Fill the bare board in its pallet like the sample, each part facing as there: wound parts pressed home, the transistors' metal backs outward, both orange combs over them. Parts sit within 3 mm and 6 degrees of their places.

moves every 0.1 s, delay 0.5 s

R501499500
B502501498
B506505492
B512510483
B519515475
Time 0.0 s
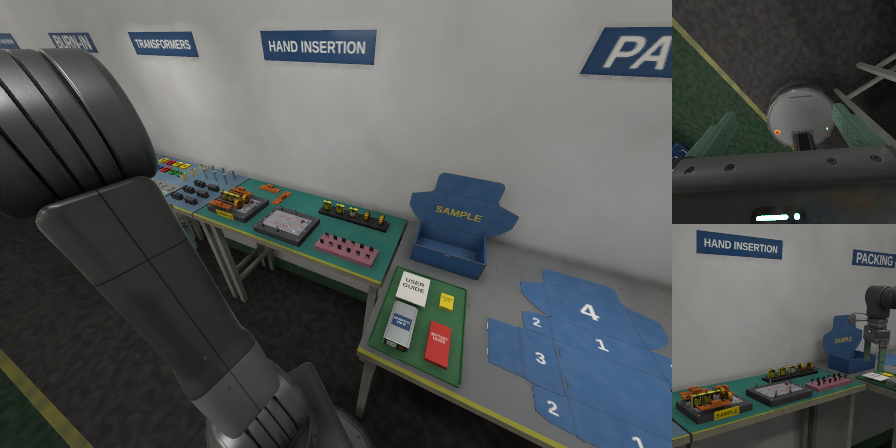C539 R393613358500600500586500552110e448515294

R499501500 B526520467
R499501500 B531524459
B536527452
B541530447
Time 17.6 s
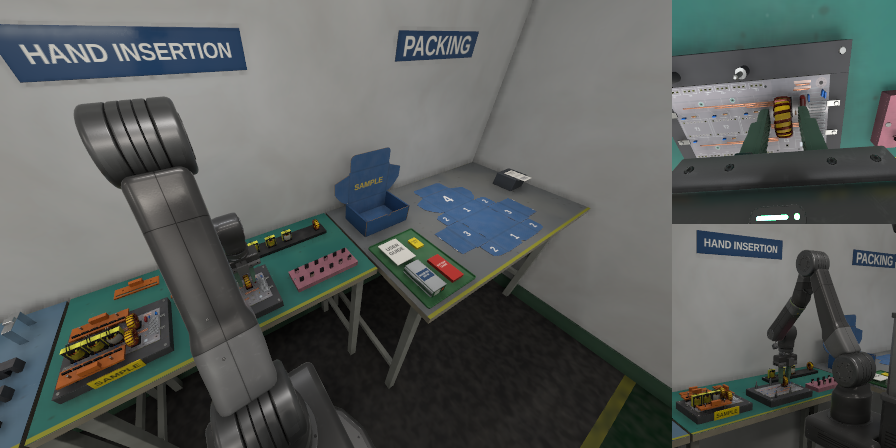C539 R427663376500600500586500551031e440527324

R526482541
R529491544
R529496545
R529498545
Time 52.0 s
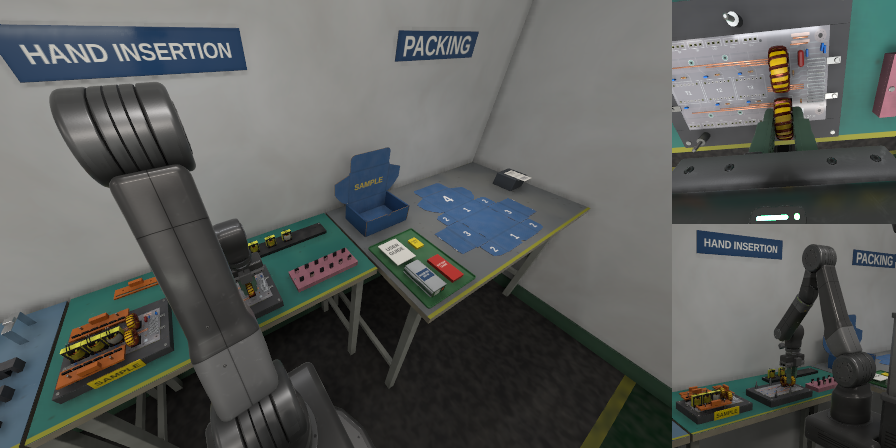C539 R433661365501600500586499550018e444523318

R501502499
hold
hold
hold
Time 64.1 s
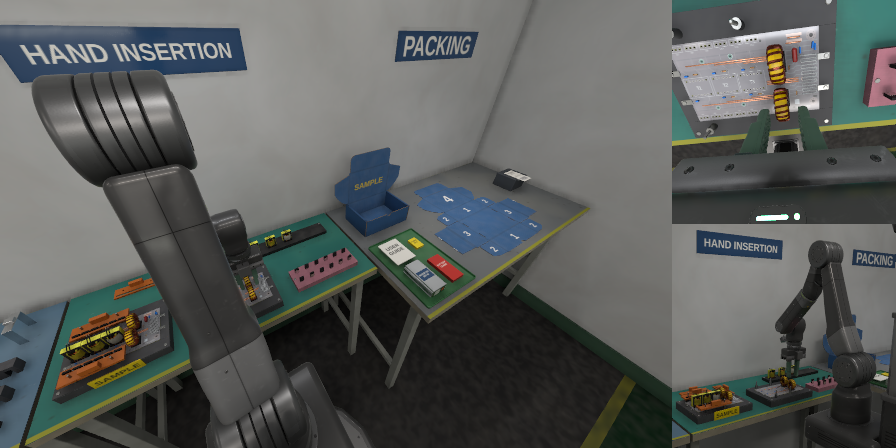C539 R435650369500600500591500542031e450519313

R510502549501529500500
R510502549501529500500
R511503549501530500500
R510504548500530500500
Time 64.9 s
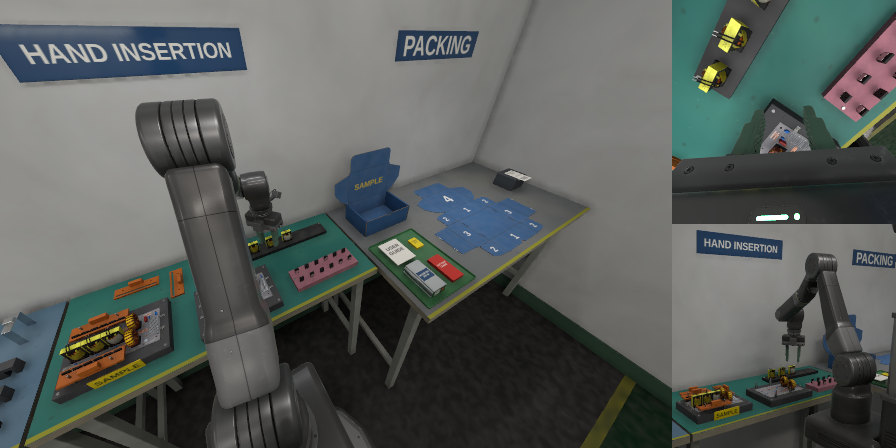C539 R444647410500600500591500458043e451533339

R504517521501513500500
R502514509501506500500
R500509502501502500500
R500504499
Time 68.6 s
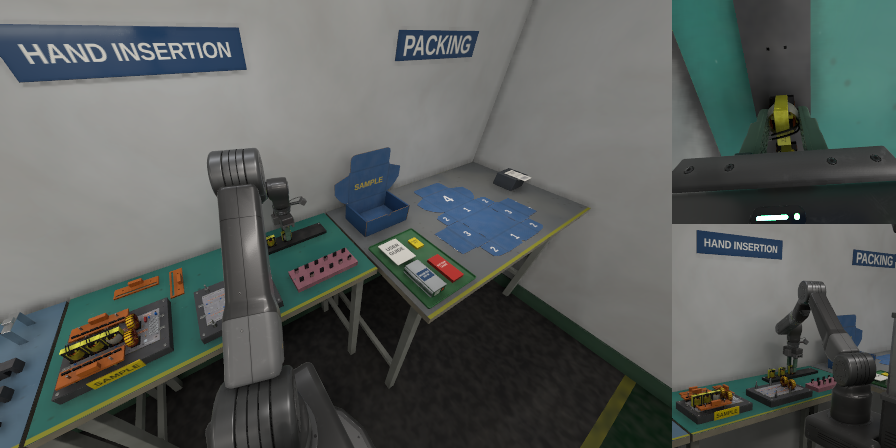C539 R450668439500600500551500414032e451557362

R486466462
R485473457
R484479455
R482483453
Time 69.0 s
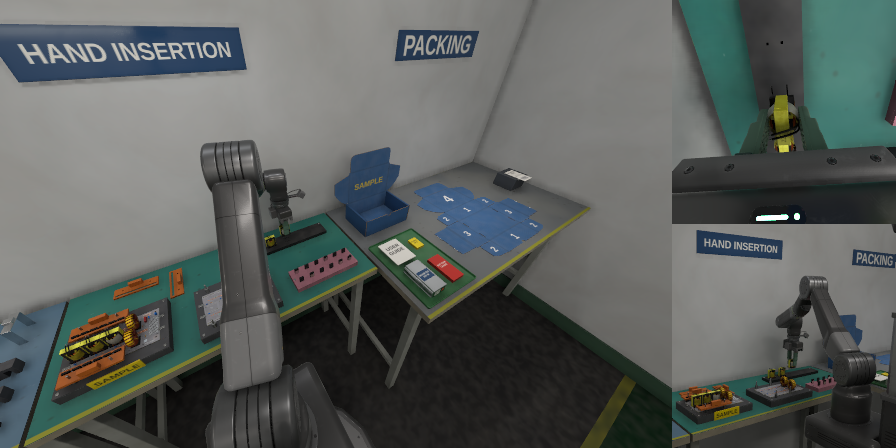C539 R448655435500600500551500414032e451549355

R482487452
R482490451
R482493451
R482494451
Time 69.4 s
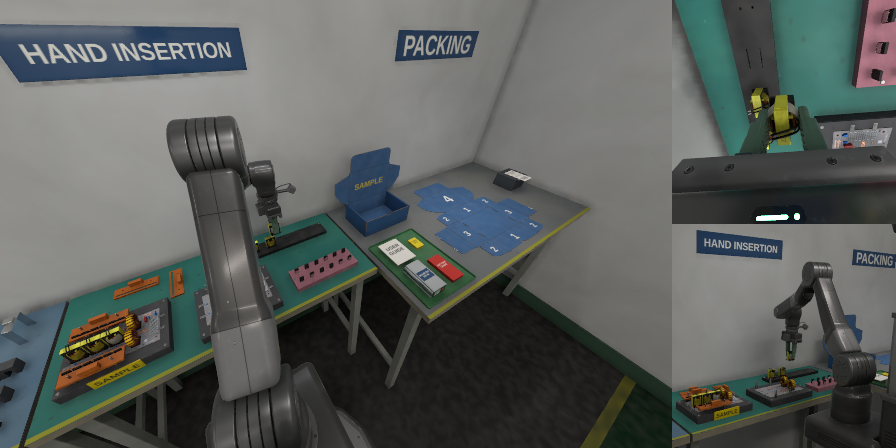C539 R442643418500600500551500414032e450535340

R482497451
R482500451
R483506452
R484513455
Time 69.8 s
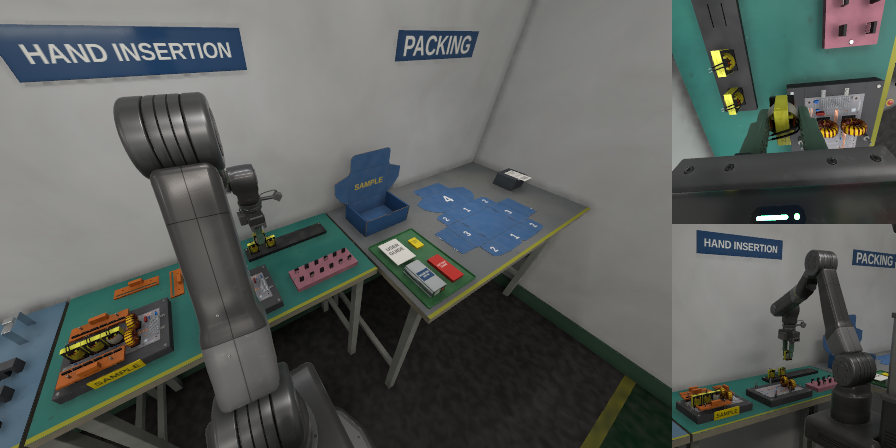C539 R434639398500600500551500414032e449525324

R487523464
R491529475
R496531487
R499529496
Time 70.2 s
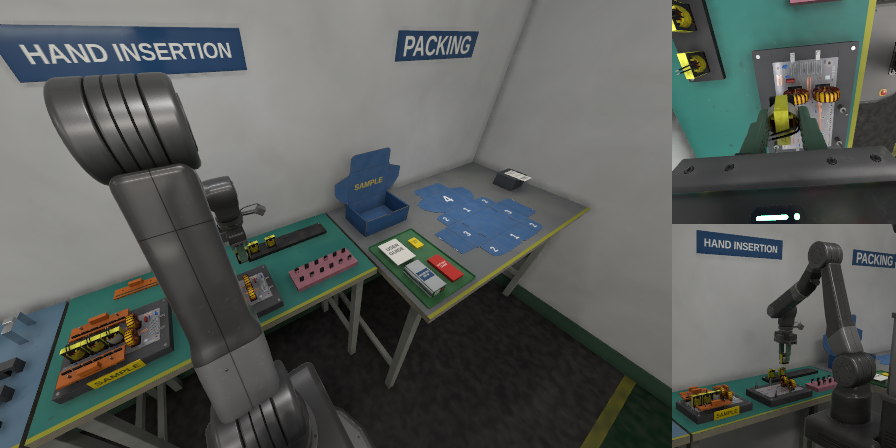C539 R425640377500600500551500414032e448520311

R501525499
R501519500
R500512499
R500507499
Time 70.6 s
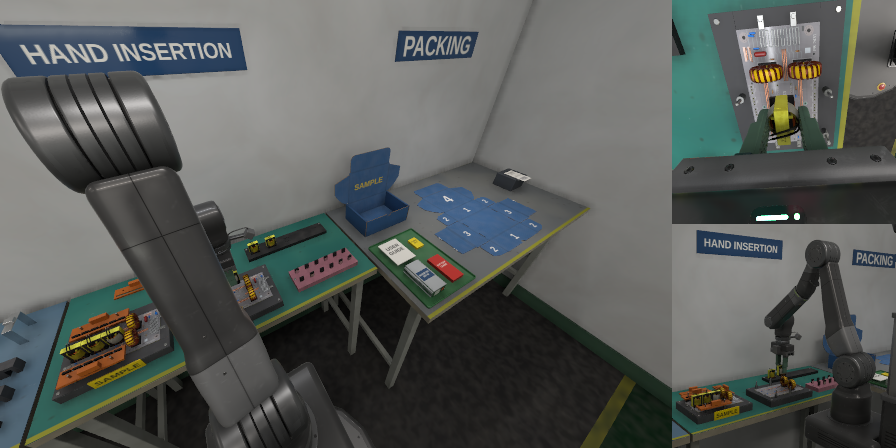C539 R421652366500600500551500414032e443521312

R501503499
hold
hold
hold
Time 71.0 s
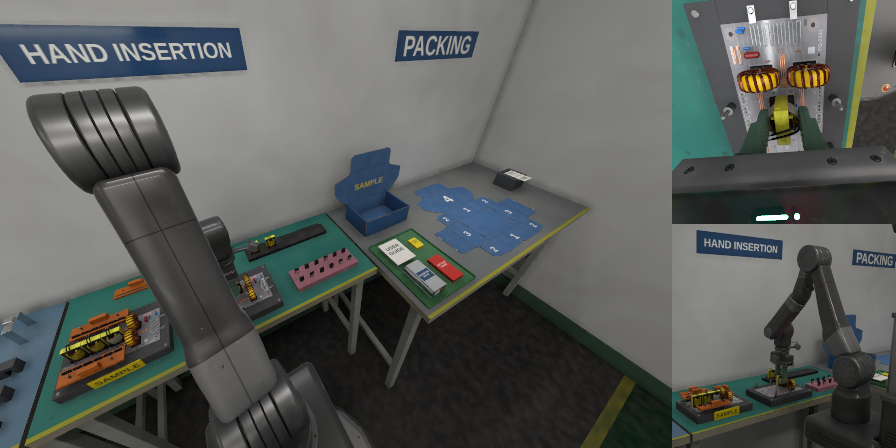C539 R421661365500600500551500414032e438525317

hold
hold
R501500500
hold
hold
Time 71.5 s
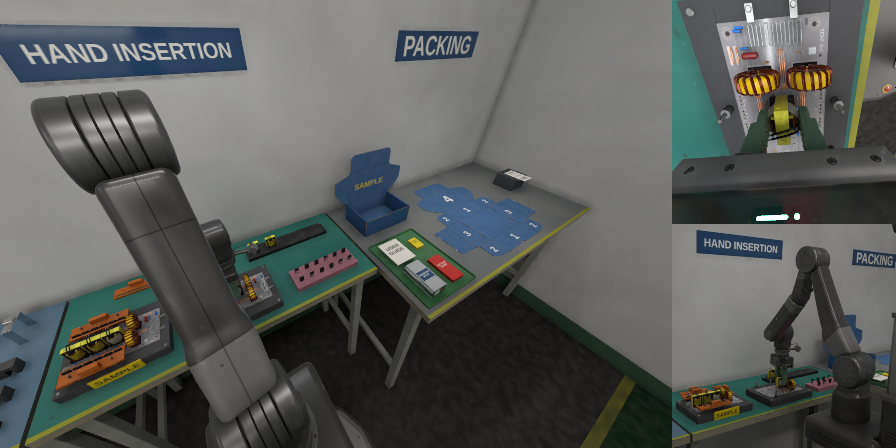C539 R421662365500600500551500414032e438525318

hold
R500500499
R500501499
R501502499
R501503499
R500503499
R500503499
R501502499
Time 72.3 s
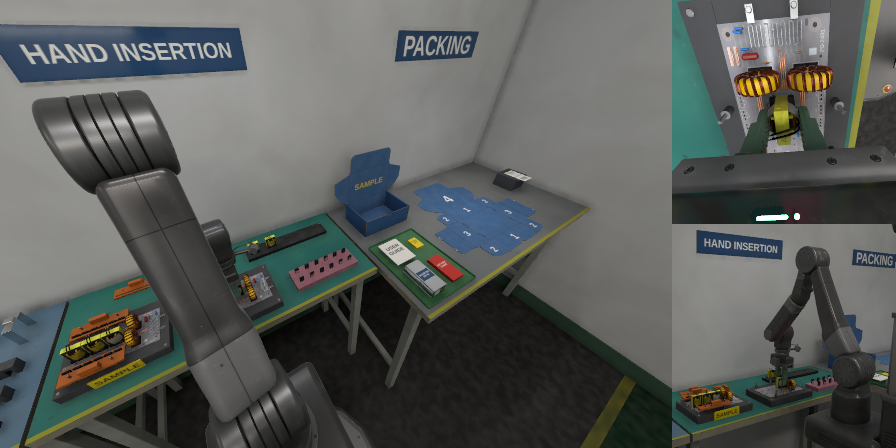C539 R421662366500600500551500414032e437525319

R501502500
hold
hold
R500503499
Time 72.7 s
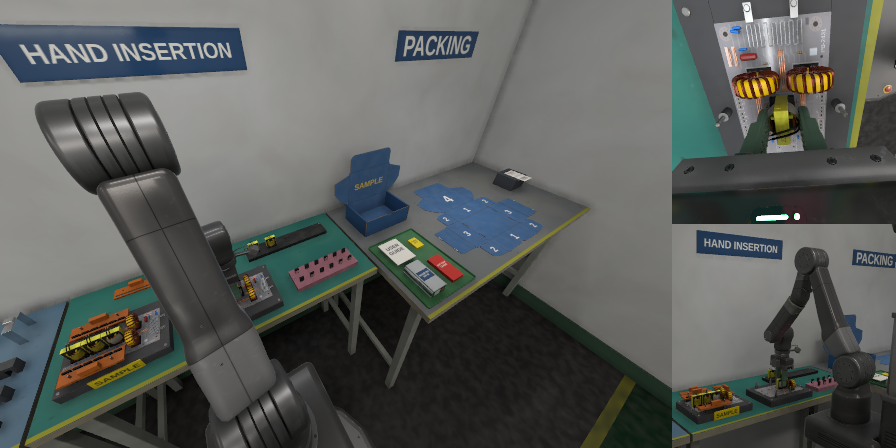C539 R421664366500600500551500414032e437526320

R500505499
R501507499
R501508499
R501510499
R501511499
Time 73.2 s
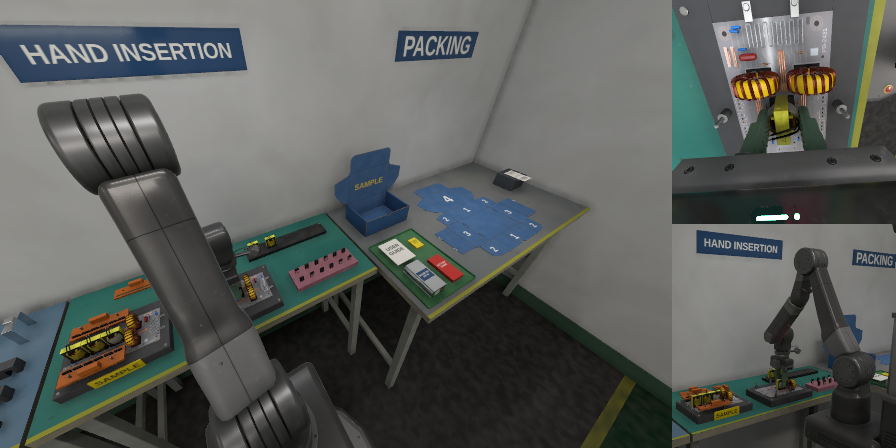C539 R421664366500600500551500414032e436527320

R501512499
R501512499
hold
hold
R501508499499500499500
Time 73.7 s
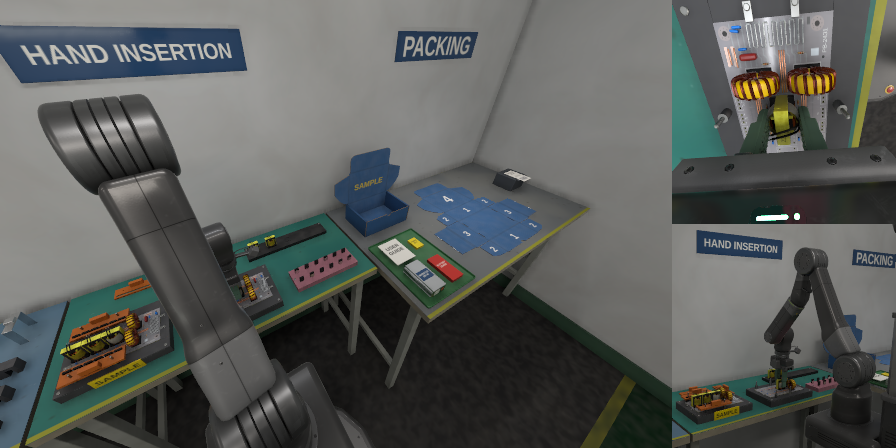C539 R421665366499600501551501414032e436527321

R501505499
R501502499
R501499499
R501498499
R501497499
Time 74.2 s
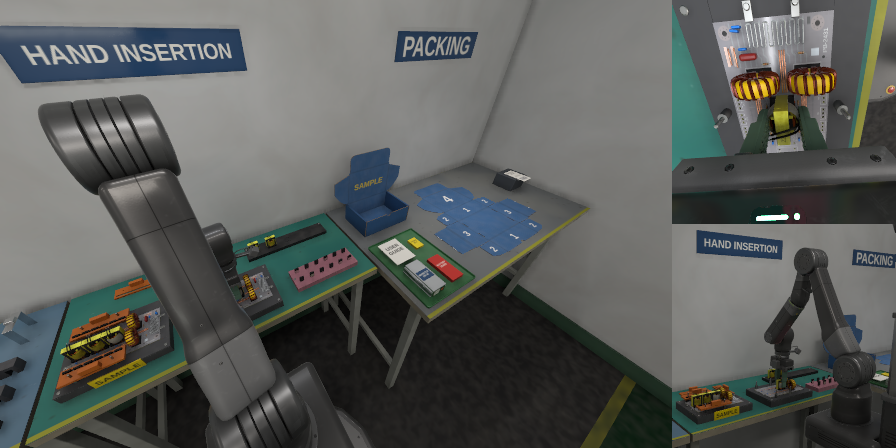C539 R421664366499600501551501414032e436527321

hold
hold
R501499499500500500500
hold
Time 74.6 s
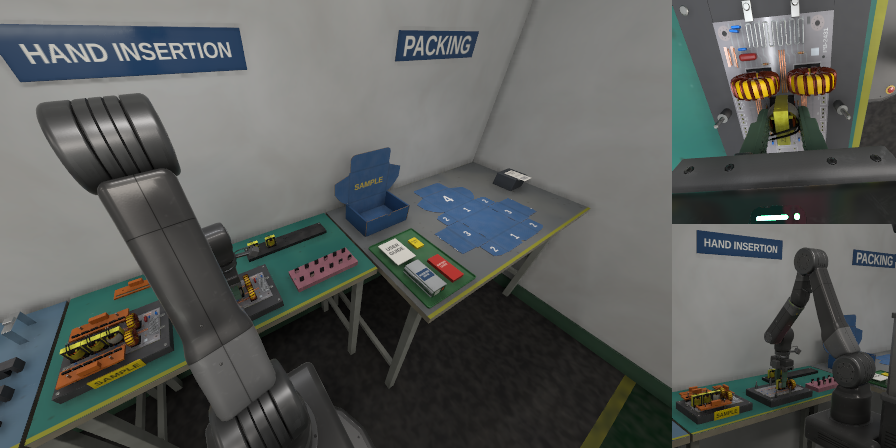C539 R421664366499600501551501414032e437526319

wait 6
R501499499500500500512
hold
hold
hold
R500498500
R500492500499500499500
R500484499
R501474499
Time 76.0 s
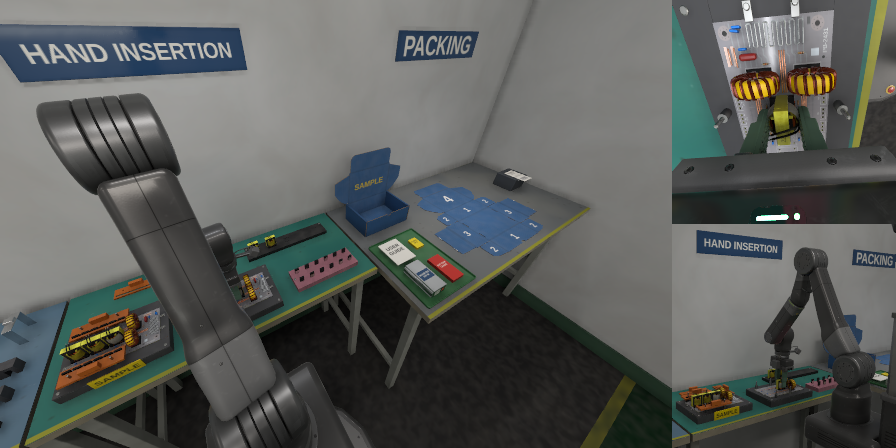C539 R421664365499600501551501414043e437526320

R501467503
R500463515
R499464529
R499474542
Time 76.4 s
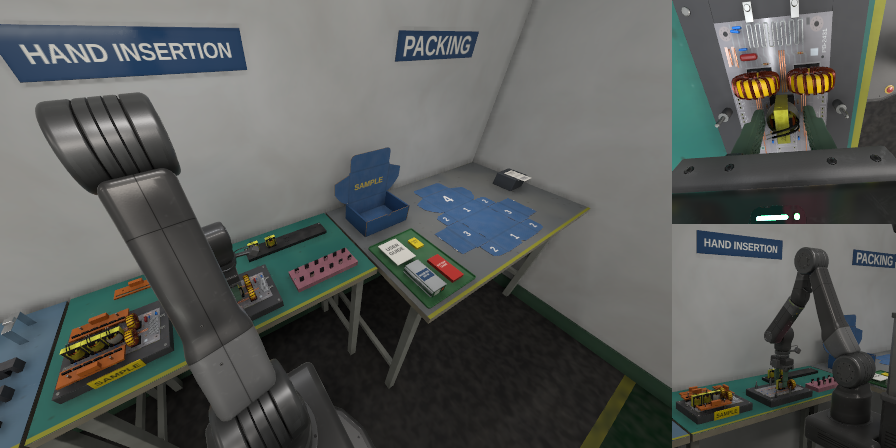C539 R421662366500600500551500414044e438525318

R498486550
R498496554
R498501554
R499506553
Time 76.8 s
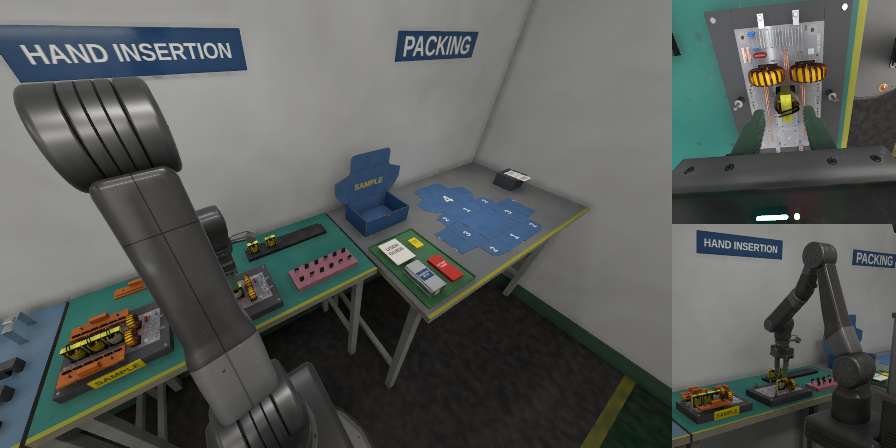C539 R421648370500600500551500414044e444521312

R499509552
R498514549
R498519543
R499523531
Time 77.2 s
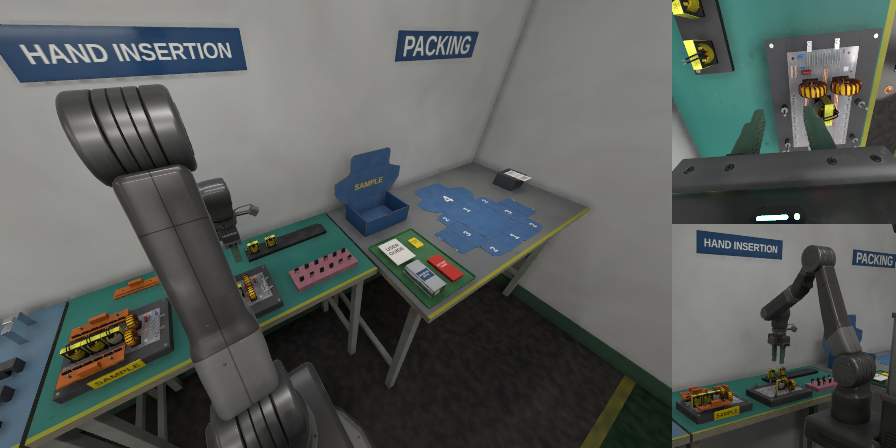C539 R420643392500600499551499414044e442527325

R500523518
R500518507
R500511501
R500505499
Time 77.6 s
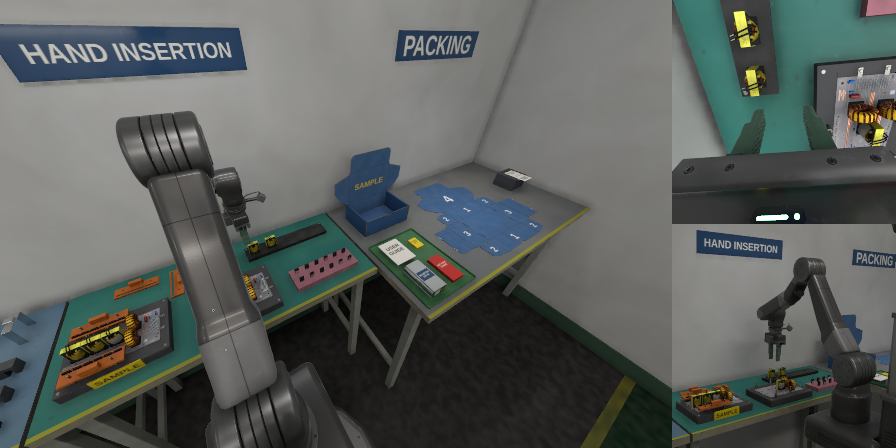C539 R420648414500600499551499414044e438539341

hold
hold
R500500499
R500505499
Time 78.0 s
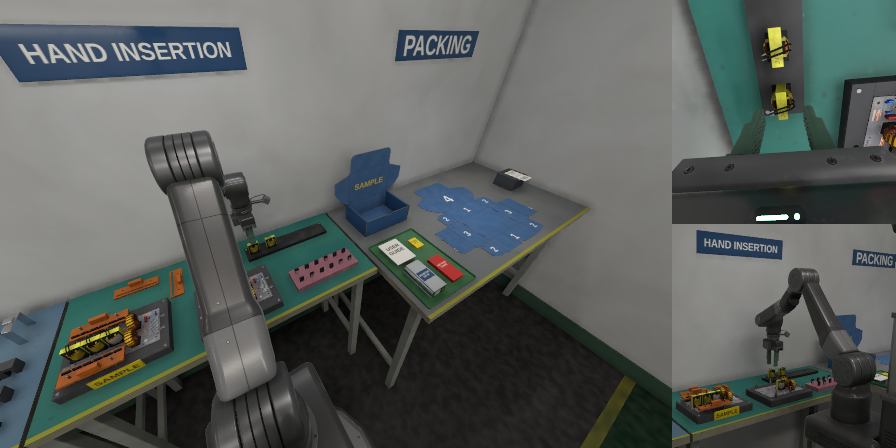C539 R420657421500600499551499414044e437545347

R500511499
R500515499
R500517499
R500516499
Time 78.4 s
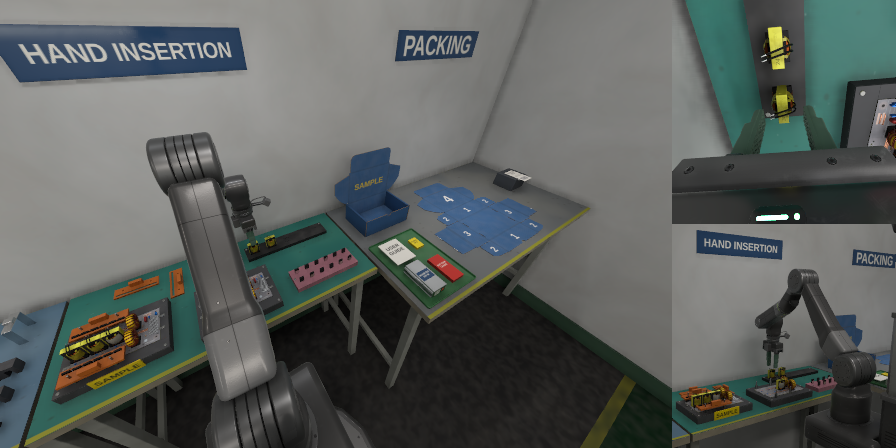C539 R420658421500600500551500414044e437546347

R500512499
R500508499
R500506499
hold
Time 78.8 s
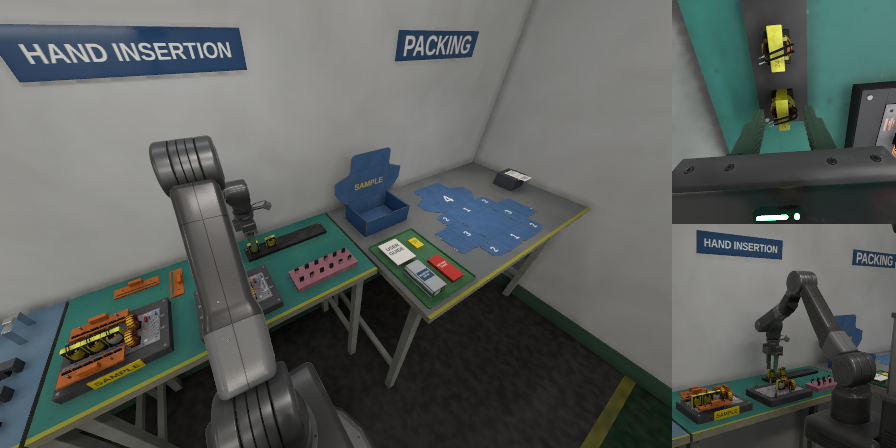C539 R420664421500600500551500414044e435549350

hold
R501499499500500500460
R501500499500500500460
R500500499500500500460
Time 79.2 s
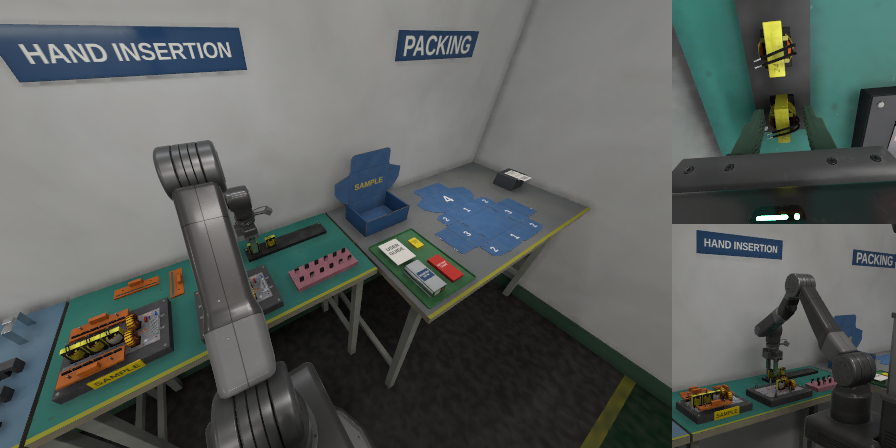C539 R420669421500600500551500414044e435551351

R500499499500500500460
hold
hold
R500498499
R500493499
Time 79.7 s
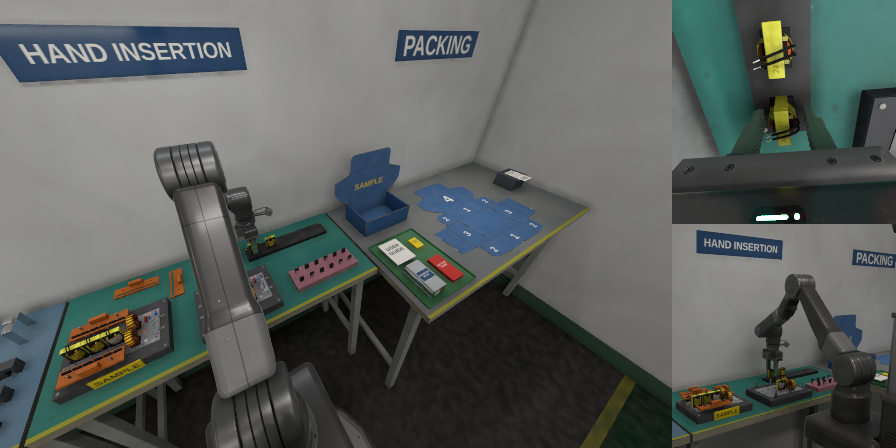C539 R420669421500600500551500414032e435551352

R500487498
R500479494
R499473486
R497470474
R496470463
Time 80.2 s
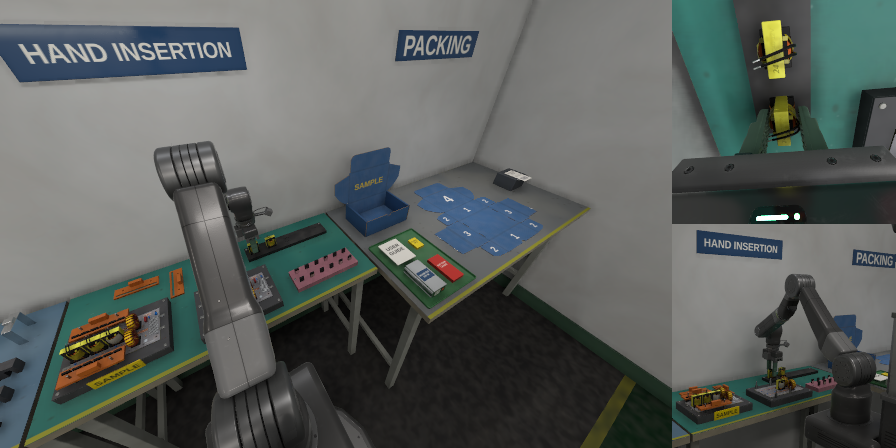C539 R420668421500600499551499414032e435550351

R495473457
R495477455
R495480454
R495481453
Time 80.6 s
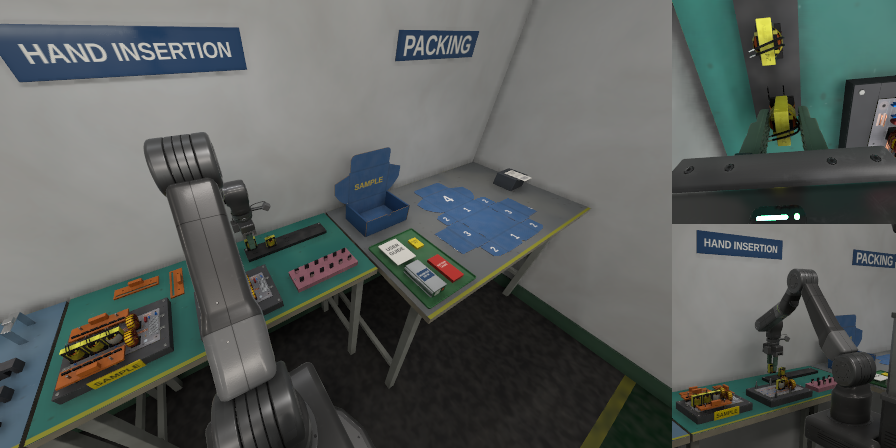C539 R419658415500600500551500414032e436542344

R495481452
R495482452
R495483453
R496486455
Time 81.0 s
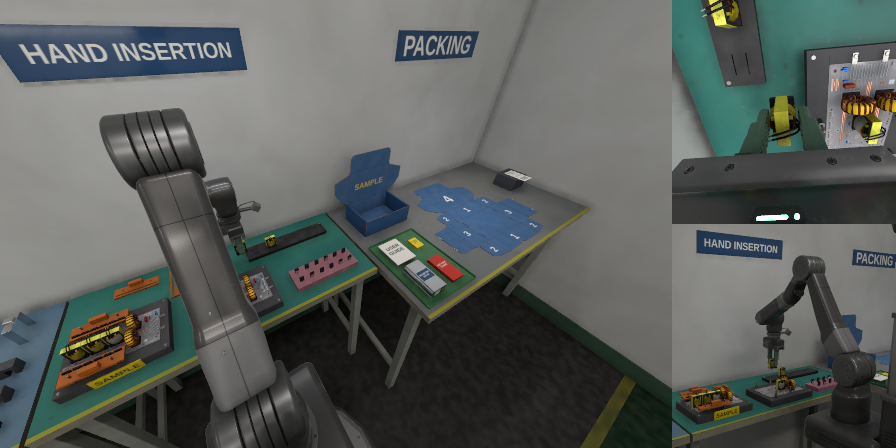C539 R417648397500600500551500414032e439530328

R496495458
R496506463
R497519475
R499527487
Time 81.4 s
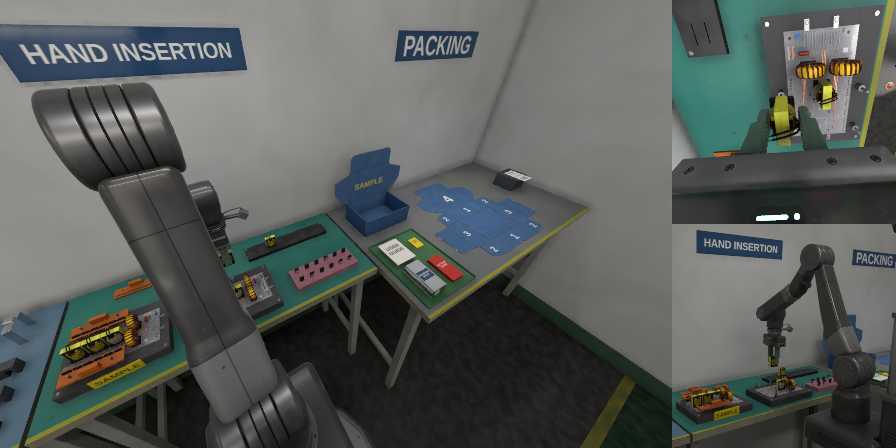C539 R414640376500600500551500414032e443521312

R500529495
R501527498
R501523500
R501520500
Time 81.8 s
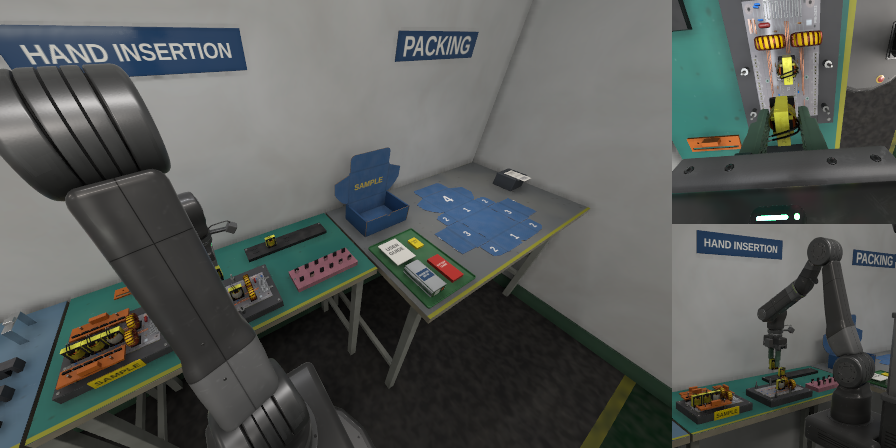C539 R412642361500600500551500414032e444518305

R500516500
R500513499
R501509499
R501506499
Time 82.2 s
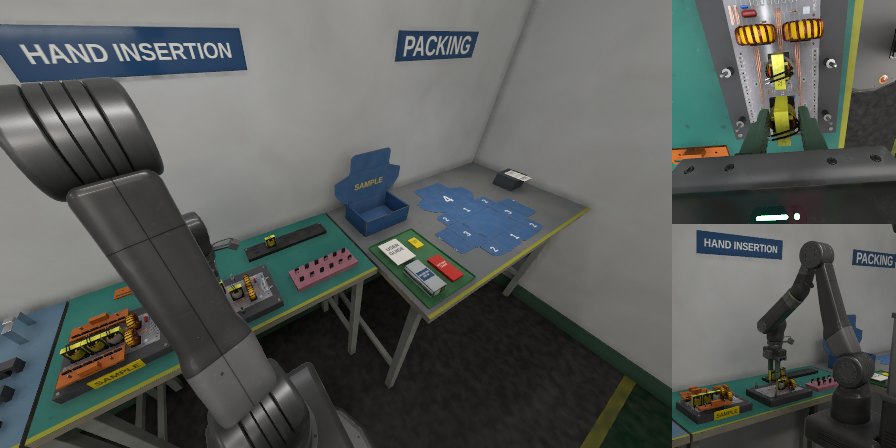C539 R412655360500600499551499414032e438522310

hold
hold
hold
R502500500
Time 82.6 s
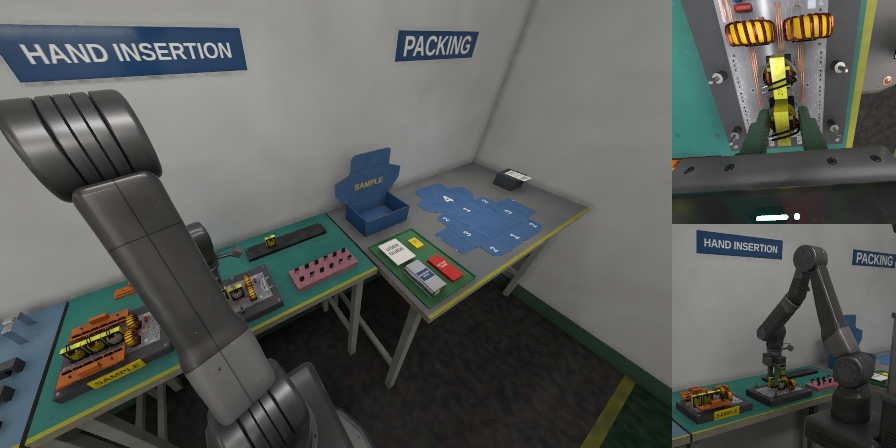C539 R412661360500600499551499414032e434525314

R504502501
R503502501
R501501500
R501501499
R501501499
R501502499
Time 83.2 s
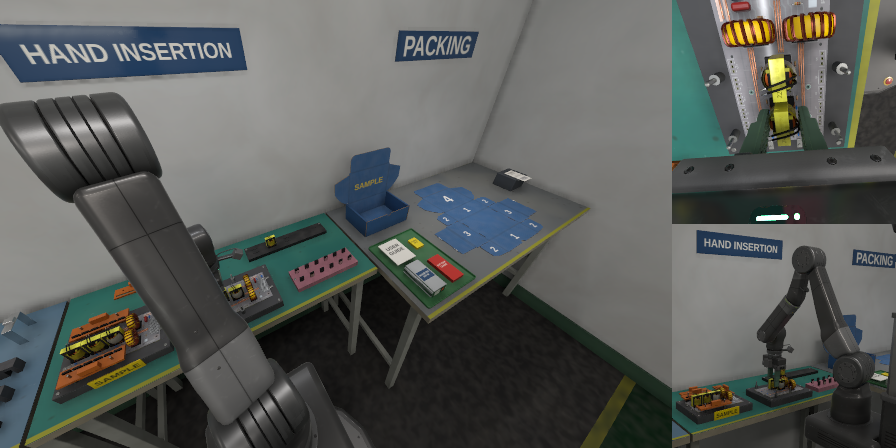C539 R412662360500600500551500414032e433526315

R500502499
R500502499
R501502499
hold
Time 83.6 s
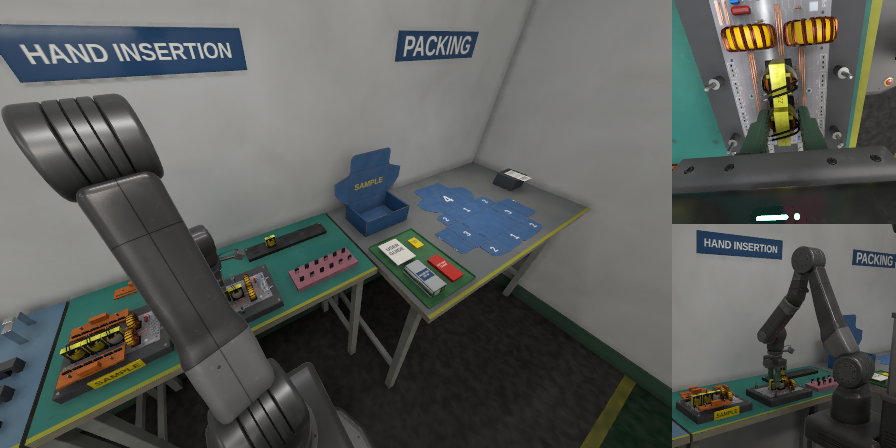C539 R413663360500600499551499414032e433526316

hold
R501503499
R501505499
R501507499
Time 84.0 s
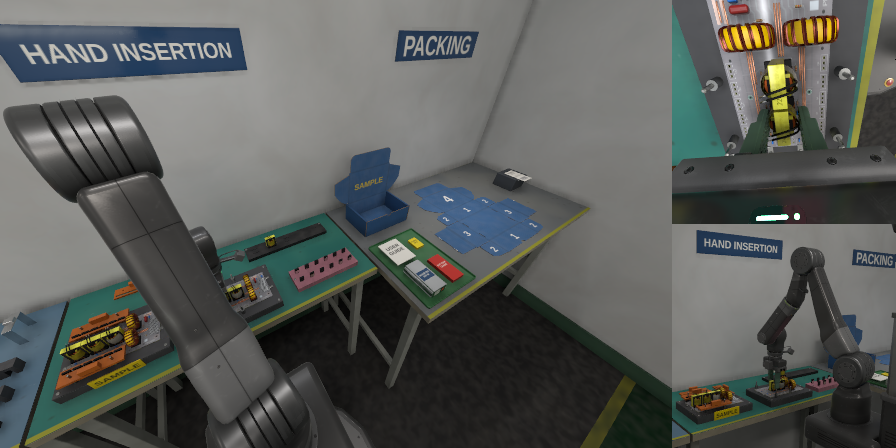C539 R413664360500600500551500414032e432527316

R501509499
R501510499
R501511499
R501512499
R501512499
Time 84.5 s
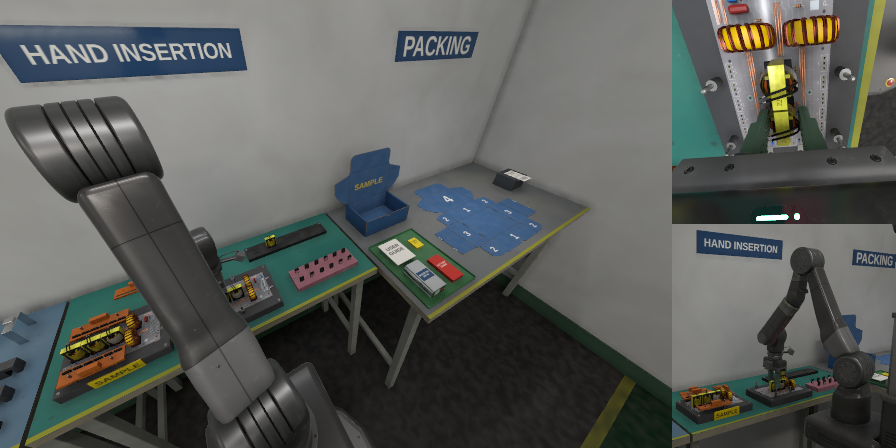C539 R413664361500600500551500414032e432527317

hold
hold
R501508499
R501505499
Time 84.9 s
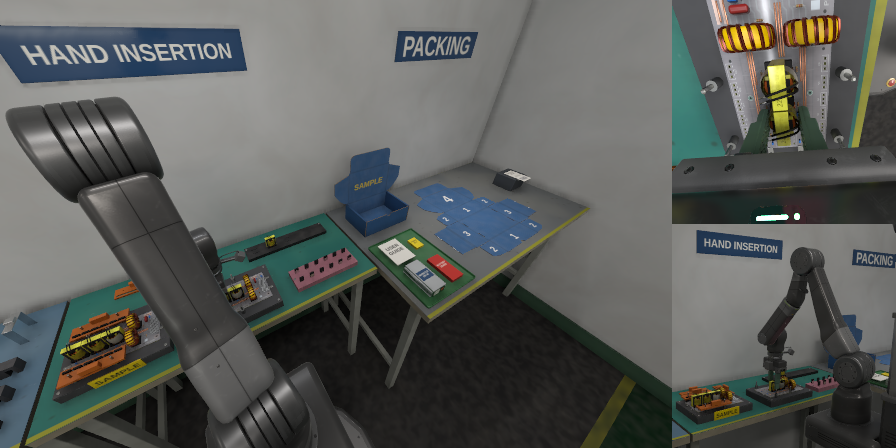C539 R412665361500600500551501414032e432527317

R501502499
R501499499
R501498499
R501497499
hold
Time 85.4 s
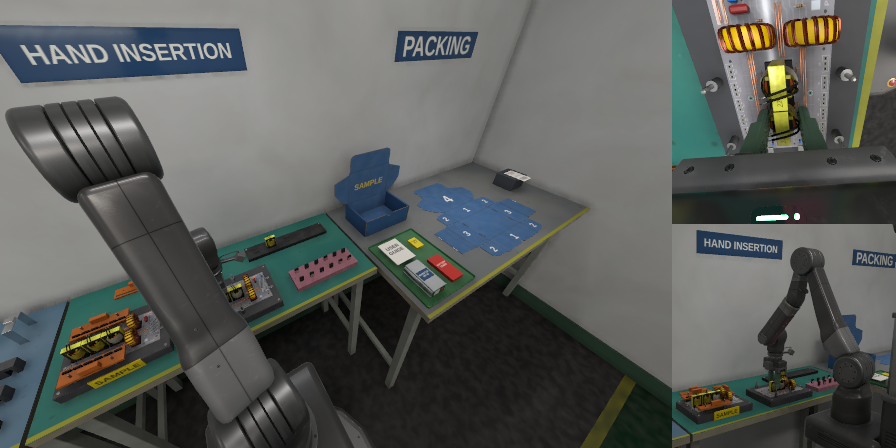C539 R413664361499600501551501414032e432527317

hold
R501499499500500500500
hold
hold
hold
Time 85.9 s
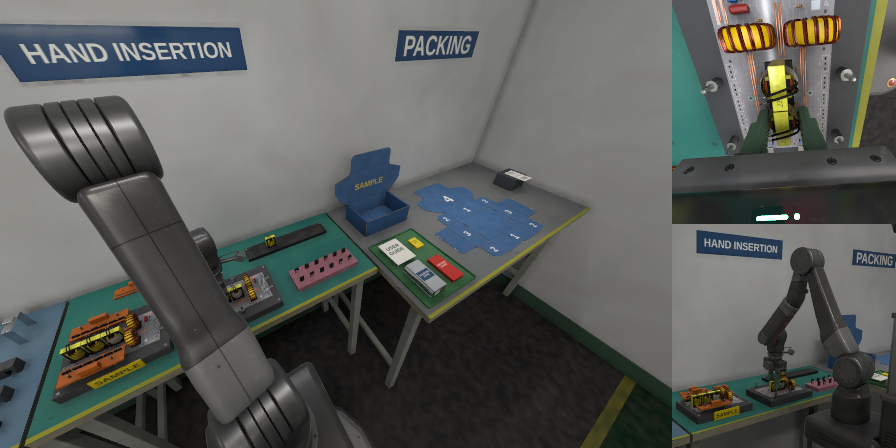C539 R413664361500600500551501414032e432526316

R501499499500500500500
hold
hold
hold
R501499499500500500512
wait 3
R500498500
R500492500499500499500
R500483499
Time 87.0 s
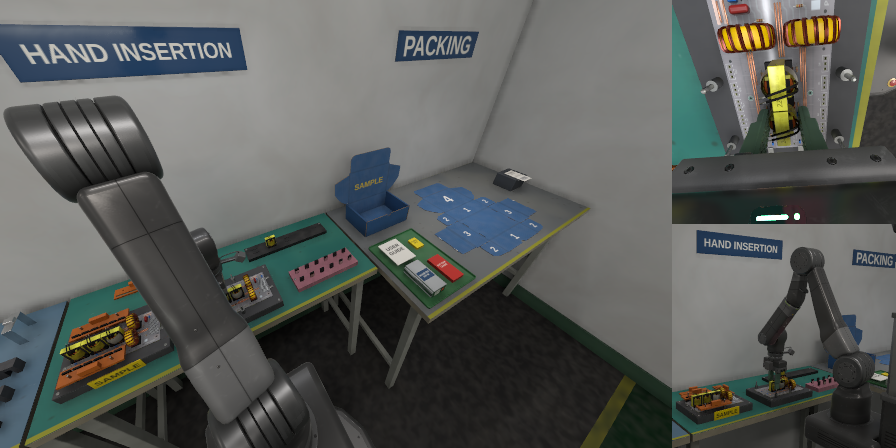C539 R413665361499600501551501414032e432526316

R501474499
R502468503
R506467518
R511472533
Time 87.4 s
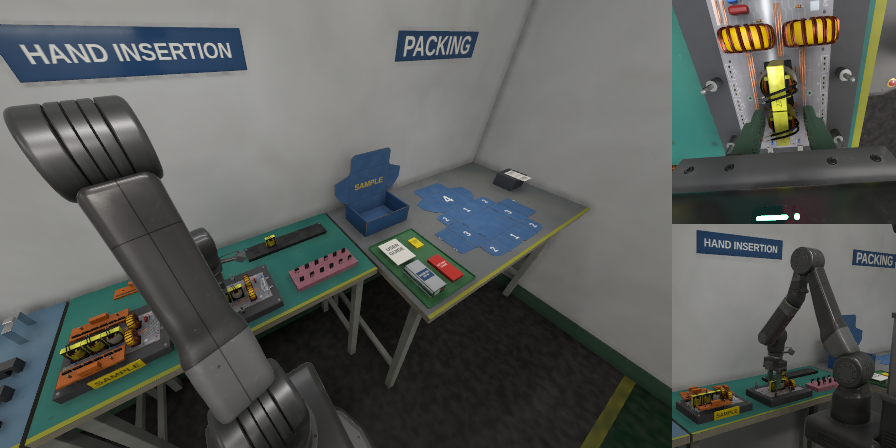C539 R413664361500600501551501414044e433526316

R515482545
R516491551
R516497553
R517500553
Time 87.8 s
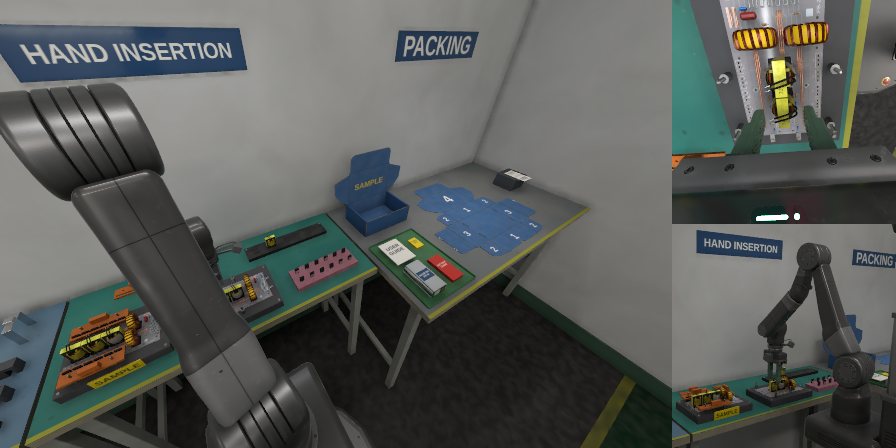C539 R413652362500600500551500414044e440521310

R517502552
R517503552
R516504552
R516506551
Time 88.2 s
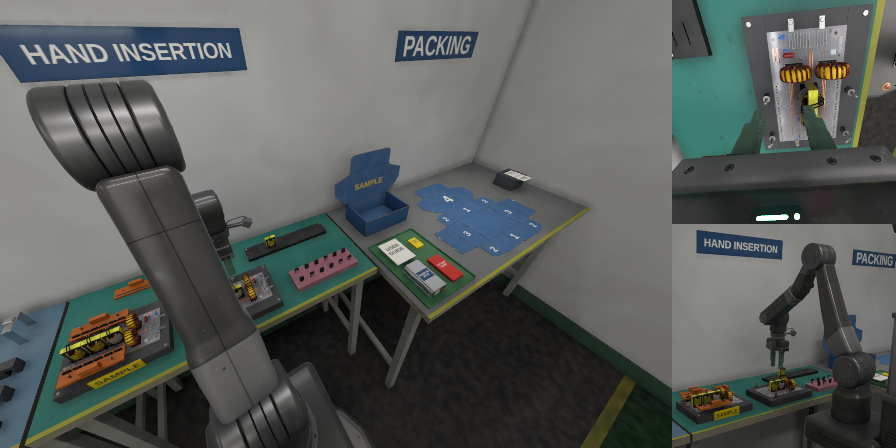C539 R419645382500600499551500414044e442525320

R515509549
R514513545
R511516535
R508517524
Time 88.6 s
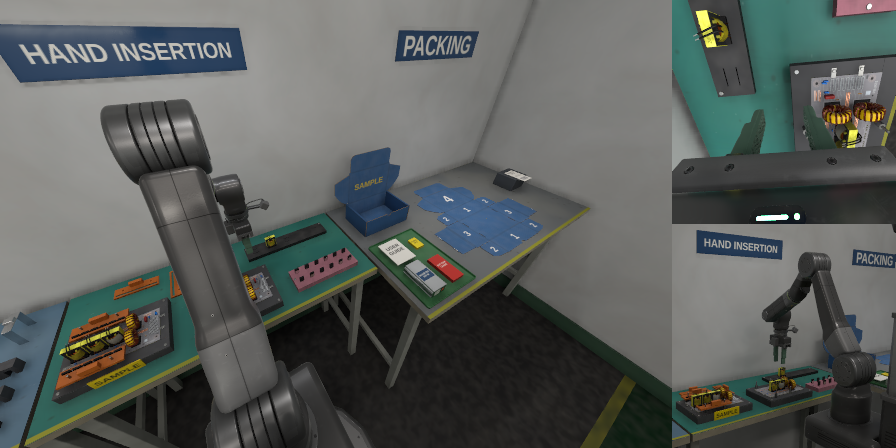C539 R427647405500600499551499414044e443533335

R504515511
R501511503
R500505499
hold
